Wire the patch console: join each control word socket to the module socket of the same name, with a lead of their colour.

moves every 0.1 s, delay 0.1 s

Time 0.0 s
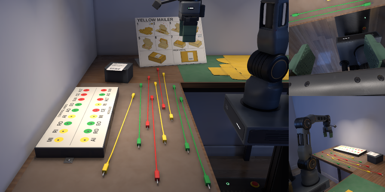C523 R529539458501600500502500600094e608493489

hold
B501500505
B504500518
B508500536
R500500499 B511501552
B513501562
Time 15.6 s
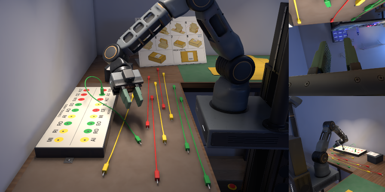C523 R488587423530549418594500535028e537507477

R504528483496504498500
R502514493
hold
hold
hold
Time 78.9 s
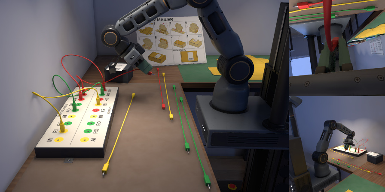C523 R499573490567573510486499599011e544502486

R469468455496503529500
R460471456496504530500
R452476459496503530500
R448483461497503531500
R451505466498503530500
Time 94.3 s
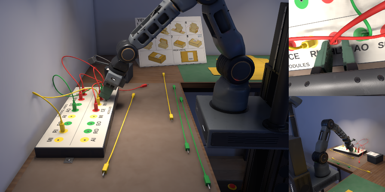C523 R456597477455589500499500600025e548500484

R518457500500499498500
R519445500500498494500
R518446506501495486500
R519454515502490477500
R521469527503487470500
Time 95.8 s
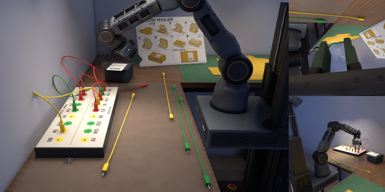C523 R489577523563566542445500584028e534509493

R504541515508494489500
R502531506503497496500
R501514502501499499500
hold
hold
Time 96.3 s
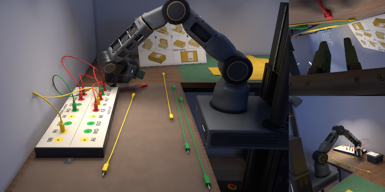C523 R492594531569545556437500577028e524519494

R505508502
R509516503500501500500
R509519503
R506520502500501500500
R504518501
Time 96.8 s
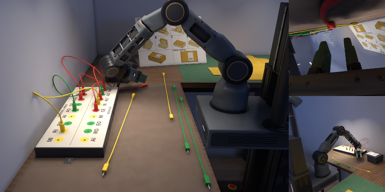C523 R495599532570545556437500578028e523520495

R502514501
R501507500
R500502500
hold
R499500500500500500472
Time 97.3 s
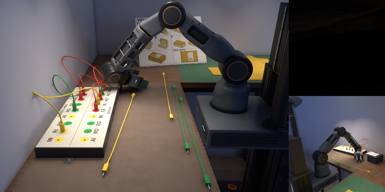C523 R496605532570545555438500578028e521523495

hold
hold
hold
hold
hold
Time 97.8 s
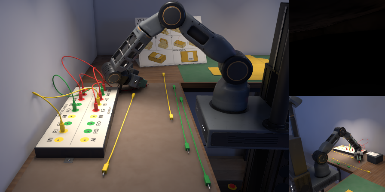C523 R496605532570545555438500578011e521523495

hold
hold
R500485500
R499468499499501502500
R497454497495504507500
R494446495490507513500
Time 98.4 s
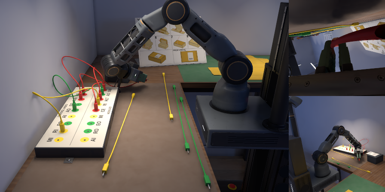C523 R495593532569550552440500580011e527516495

R489445491486510520500
R481449487484512524500
R469458481485513526500
R458468476486513527500
R450477472487513528500
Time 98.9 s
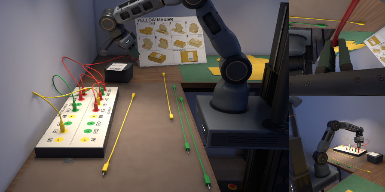C523 R483569524548584524457499590011e540506496

R445483470489513529500
R442486469490513530500
R443488470491513530500
R443497471493513531500
R447510474495512530500
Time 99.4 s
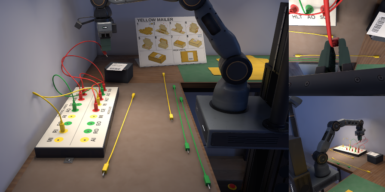C523 R453560508498600500481500598011e538507495

R462529482496511528500
R478545491497510525500
R490555496499507517500
R496558498500504509500
R496550498500502504500
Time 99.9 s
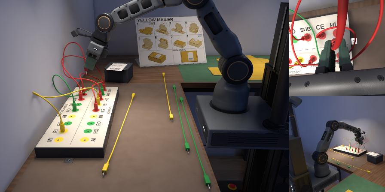C523 R437583502456590499499500600011e538506492

R495535497
R497518497
hold
hold
hold
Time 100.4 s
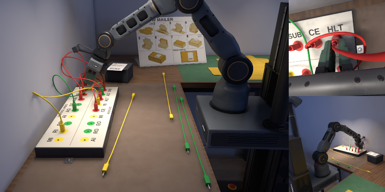C523 R436592501455589500500500600011e534509492

R501501502
R502502502
R501504501
R500506500
R500509500
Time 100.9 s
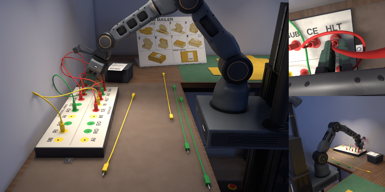C523 R436594501455589500500500600011e534509492

R500511500
R501515501
R501518501
R500516501
R500513501
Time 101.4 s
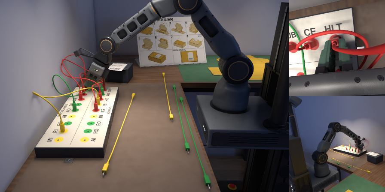C523 R436598501453588500499500600011e533510493

R501505500
R501500500
R501498501
hold
hold
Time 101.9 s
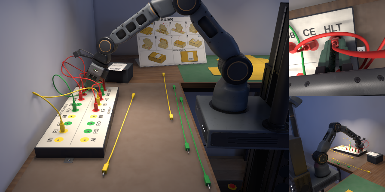C523 R436598501455589500499500600011e533510493

R501498501500500500510
hold
hold
hold
hold
hold
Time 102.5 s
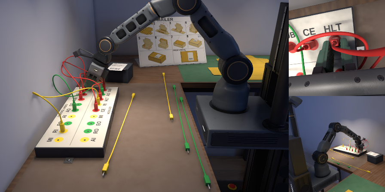C523 R437597501455589499499500600021e533510493

R504492500500500500507
R511476500
R516459500500501499500
R518447500500502497500
R522447497500507492500
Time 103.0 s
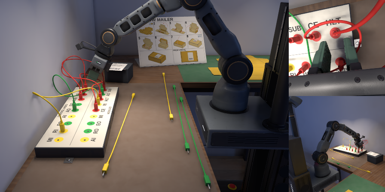C523 R442584501456590500501500600028e543503492

R530455491499514484500
R537468485497519477500
R544481480495522474500
R548492476493523474500
R548498473491523475500
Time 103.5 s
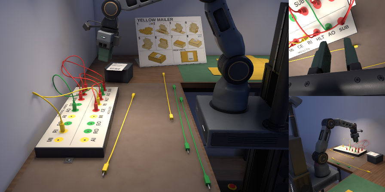C523 R461565494490599503532501595028e550499488

R547502472489522476500
R547505471486522477500
R547507471484522478500
R545509471483522480500
R544512471481523481500
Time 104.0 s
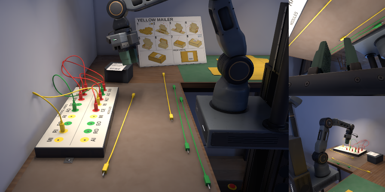C523 R485567479525594478565500576028e554497488

R543514471479523483500
R541516472477522485500
R538518473476522487500
R535525474477522488500
R532535476478520491500
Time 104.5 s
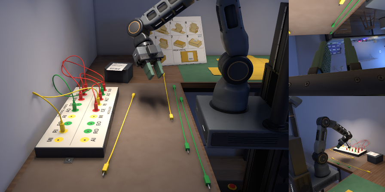C523 R509576462529563428592501538028e563495490

R525539482483515494500
R514537491492507497500
R506527496
R502512499
hold
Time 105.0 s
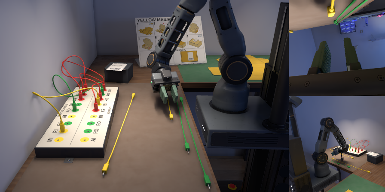C523 R518593455519545413598500521028e553498492

hold
hold
R500509496
R501517492
R501520492500499500500
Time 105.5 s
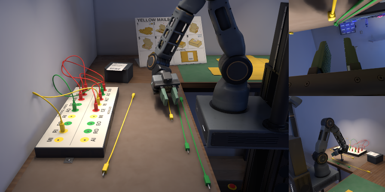C523 R519595455519546413598500521028e552499492

R501520494
R500517497500499500500
R500514499
hold
R500502500
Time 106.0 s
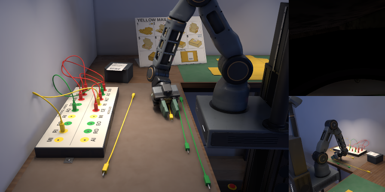C523 R519605452521545413597500523028e542504491

R500502500500500500472
hold
hold
hold
hold
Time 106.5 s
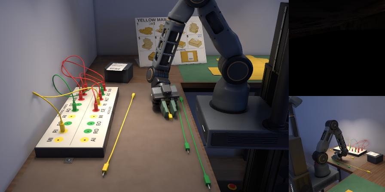C523 R518605452520545413597501522015e541504492

hold
hold
hold
R498485494
R494468485503498500500
R488461472508493502500
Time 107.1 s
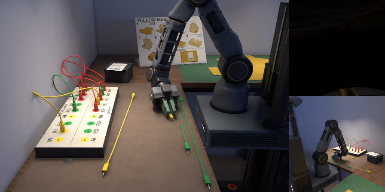C523 R517600450521546413597500523011e548500489

R483463462513488504500
R481471454518483507500
R481478450522480511500
R479485448523478514500
R478489447521478515500
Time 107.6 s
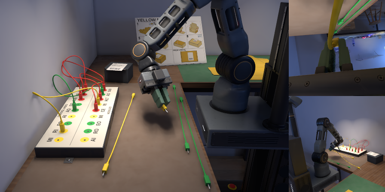C523 R508584426535574442586500551011e555498476

R477492446520478517500
R475493445519478519500
R472492446517478520500
R468490450515478522500
R460486457513478523500
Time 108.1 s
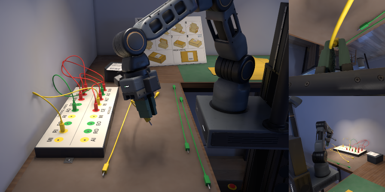C523 R494579397519597487556500583011e546510454

R452483471511477524500
R450482502509477525500
R452484531507478526500
R457499545505479525500
R464520544504481522500
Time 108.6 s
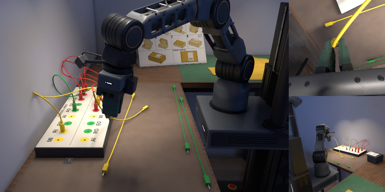C523 R469570395473596503517501599011e545512452

R477542529502487515500
R488554515501493508500
R487547507
R484529504
R488513503
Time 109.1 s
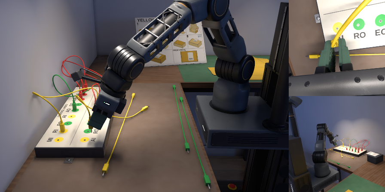C523 R458591405455589500500500600011e541514453

hold
hold
hold
hold
hold
R498499500
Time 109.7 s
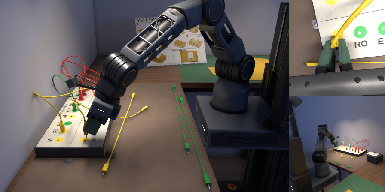C523 R456593405455589500500500600011e540514453

R495499499
R496501500
R498503500
R500504500
R500506500
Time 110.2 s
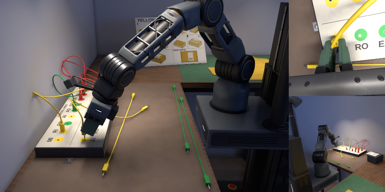C523 R454594405455589500500500600011e539515453

R500509500
R500512500
R500514501
R500517500
R500516500
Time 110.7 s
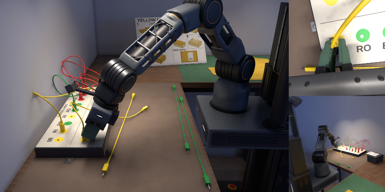C523 R455597405453588500500500600011e538516452

R500512500
R500505501
R500499501
R500498501
hold
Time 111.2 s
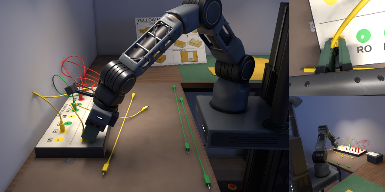C523 R454598405455589500500500600011e538517452

hold
R500498500500500500510
hold
hold
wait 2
R501500501
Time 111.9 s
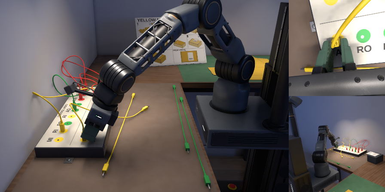C523 R454598405455589500500500600021e538517452

R505492501500500500507
R512475501
R517457500500498499500
R518446500500497496500
R520448506502493489500
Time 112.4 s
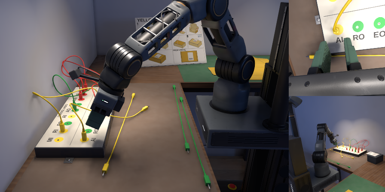C523 R460584405456590499498500600028e543511455

R525459516503486479500
R529474525504480473500
R531490532506479472500
R533500536509479473500
R533505539512479473500
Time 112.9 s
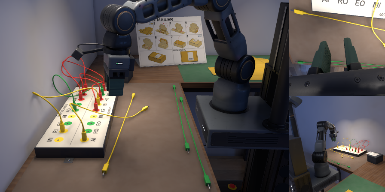C523 R477569419501600501464499593028e547505464

R531507541514480473500
R529509542516480474500
R526509544518479476500
R522509545519479478500
R514511547521480479500
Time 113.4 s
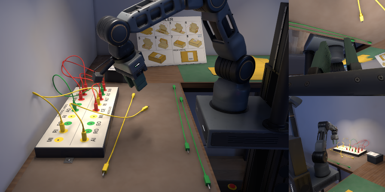C523 R491572439536587533433499574028e545506464

R505513548523480481500
R499521544524480483500
R495531538524480485500
R494537527519485490500
R496539515511492495500
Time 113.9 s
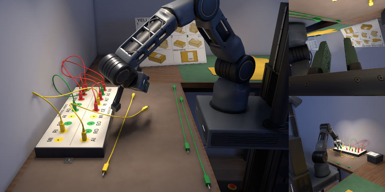C523 R493584462538551577411500545028e538512461

R498530506504497498500
R500515502
hold
hold
hold
